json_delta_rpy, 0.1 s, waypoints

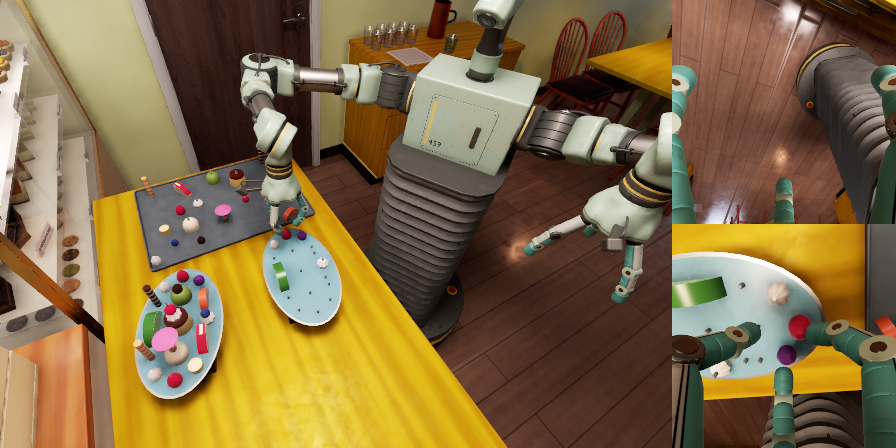R 486 -284 131, 11 7 -99, -95 -28 -12, 44, tips 0 -30 147, 26 15 146, -27 15 147. L 392 311 311, 0 0 -100, 35 -94 0, 142, tips 0 82 147, 71 -41 147, -71 -41 147. Base. Camera 925 108 766, -59 -32 -74, -51 86 4

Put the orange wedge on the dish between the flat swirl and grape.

{"right": {"position": {"x": -35.2, "y": -24.9, "z": -7.9}, "rotation": {"roll": 1.3, "pitch": -0.2, "yaw": 18.8}, "thumb": {"thumb_x": 0.0, "thumb_y": -0.4, "thumb_z": 0.0}, "index": {"index_x": -0.2, "index_y": 0.4, "index_z": 0.1}, "middle": {"middle_x": 1.3, "middle_y": -0.3, "middle_z": -0.9}}, "left": {"position": {"x": 0.2, "y": 0.1, "z": -0.1}, "rotation": {"roll": 0.4, "pitch": 0.1, "yaw": -0.3}}, "base": {"forward": -0.1, "left": 0.1, "turn_left": 0.0}}
